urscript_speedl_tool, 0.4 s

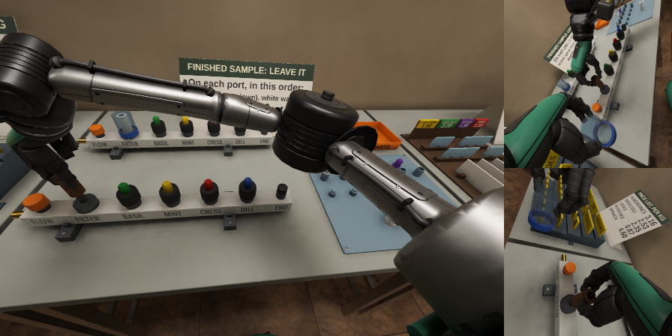R -328 277 243, 0 100 0, -90 0 44, 17, tips 16 30 124, 24 61 126, 5 63 125, -10 40 60, -21 40 54. L -478 212 137, 1 100 1, -62 1 -78, 41, tips 17 -19 124, 24 -75 125, 6 -74 125, -10 -43 56, -22 -42 51. Base. Head -19 36. Camera 408, 3 69 72, 100 -5 0

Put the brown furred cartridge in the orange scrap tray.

speedl(in_tool([-0.013, -0.011, -0.079, 0.00, 0.00, 0.01]), a=5) # right
rq_move(250) # right
set_thumb([-0.003, 0.000, 0.000]) # right
set_index([0.000, 0.000, 0.000]) # right
set_middle([0.000, 0.000, 0.000]) # right
set_ring([0.000, 0.003, -0.007]) # right
set_little([-0.001, 0.002, -0.003]) # right
speedl(in_tool([0.000, 0.000, 0.000, 0.00, 0.00, 0.00]), a=5) # left
rq_move(188) # left
set_thumb([0.000, 0.000, 0.000]) # left
set_index([0.000, 0.000, 0.000]) # left
set_middle([0.000, 0.000, 0.000]) # left
set_ring([0.000, 0.000, 0.000]) # left
set_little([0.000, 0.000, 0.000]) # left
set_base([0.000, 0.000, 0.000])
set_head([0.00, 0.00])
